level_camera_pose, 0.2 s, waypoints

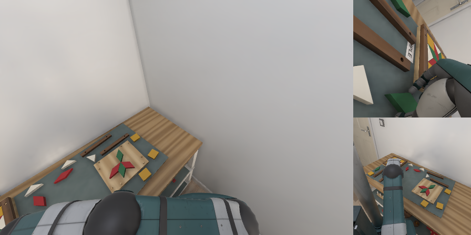R -555 653 3, -14 95 29, -90 0 -43, 24, tips 15 20 124, 15 74 125, 6 43 74. Base. Camera 680, 0 71 71, 100 0 0
R361663251486595529410500457024t500500500i500500500m500500500 B500500500

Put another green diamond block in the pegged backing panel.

R361663251485594529410500456019t500504500i500496500m501500500
